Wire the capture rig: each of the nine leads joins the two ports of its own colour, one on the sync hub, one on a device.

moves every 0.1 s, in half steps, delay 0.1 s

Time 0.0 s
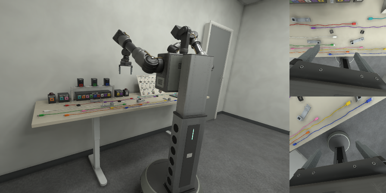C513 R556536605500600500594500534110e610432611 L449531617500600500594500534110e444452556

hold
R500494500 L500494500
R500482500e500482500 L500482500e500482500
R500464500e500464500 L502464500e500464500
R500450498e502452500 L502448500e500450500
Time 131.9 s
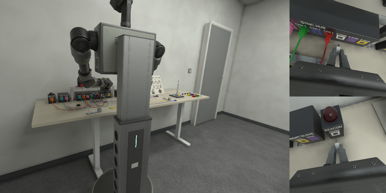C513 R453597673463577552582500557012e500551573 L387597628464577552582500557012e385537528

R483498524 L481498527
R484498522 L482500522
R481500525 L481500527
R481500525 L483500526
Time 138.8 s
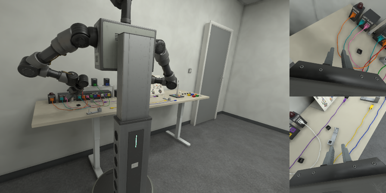C513 R495575602512570570598503480024e562535567 L348575522434570526536498593024e322512467

R500478500e497472503 L500478500e500472502
Re498490500
hold
hold
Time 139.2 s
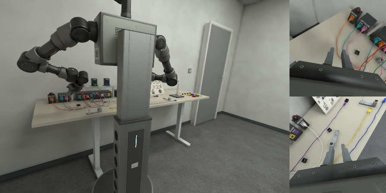C513 R495571602512570570598502480024e562532567 L348571522434570526535498593024e322509467

hold
R500500500
B500500497
B499500491
B498500483
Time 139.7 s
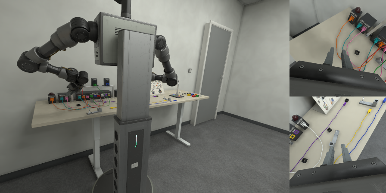C513 R495571602513570570598503480024e563532566 L348571522434570527536498593024e322509469

B497500475
R504500499500502500500 B497500466
B496500458
L500500502 B496500451
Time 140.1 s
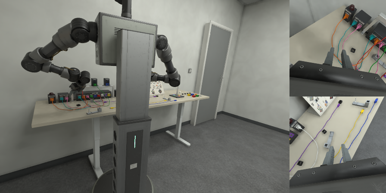C513 R506571598519570569596502471024e572532556 L353571531437570532543498590024e322509481

B495500446
L502500502 B494500439
R502498498 B493500433
B493500428
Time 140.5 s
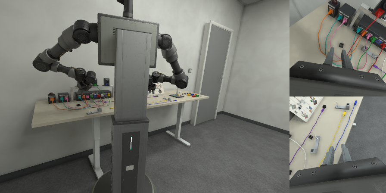C513 R526571589530570565590502456024e585532534 L365571548443570542557498582024e327509504

B493501424
B492501420
B492501417
R500500500 B492501414
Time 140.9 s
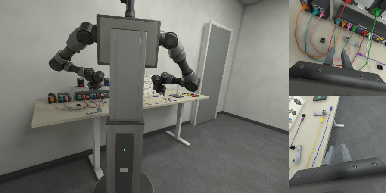C513 R551571570543570557578502437024e596532503 L384571566453570553574498567024e338509533

L502498500 B492501414
B491501414
B491501413
B492501414
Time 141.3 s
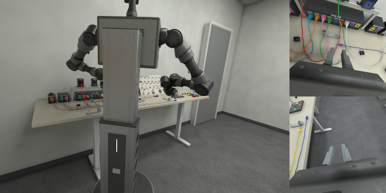C513 R574571543556570544560502420024e600532467 L411571581468570563589498546024e358509561

B492501417
B492501418
B492501424
B493501428
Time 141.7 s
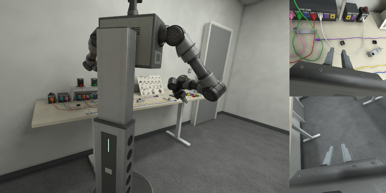C513 R588571513565570529538503408024e596532433 L439571589485570569597498524024e382509581

B494501433
L498500500 B494501437
B495501442
L498500500 B495500450
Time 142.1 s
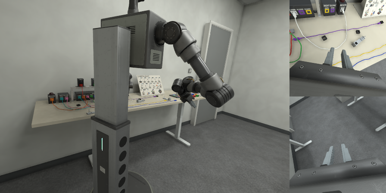C513 R594571487569570516520502402024e587532408 L462571590498570571600498505024e404509593

B496500456
R498500502 L498500500 B497500465
L498500500 B498500471
B498500480
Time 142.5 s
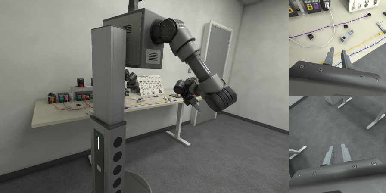C513 R595571470571570508508503400024e579532395 L476570588507570571600498493024e418509598

B499500488
R500498502 L498500500 B501500496
B507500500
R500500502 B517500500
